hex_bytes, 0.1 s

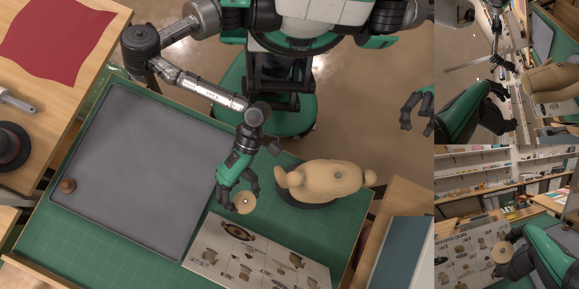R 65 871 39, 31 71 -63, -88 -3 -47, 46, tips 15 14 124, 24 75 126, 6 75 125, -10 43 56, -22 42 51. L 499 854 217, -29 28 -92, 94 26 -21, 46, tips 15 -17 125, 24 -77 126, 6 -78 125, -10 -40 66, -21 -39 60. Base. Camera 1187, 0 98 20, 100 0 0

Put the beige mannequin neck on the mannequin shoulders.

8816ED81787180978CAC9800800800800800800800800800800800800800800800800800800800800800854800800800800800800800800800800800800800800800800800800
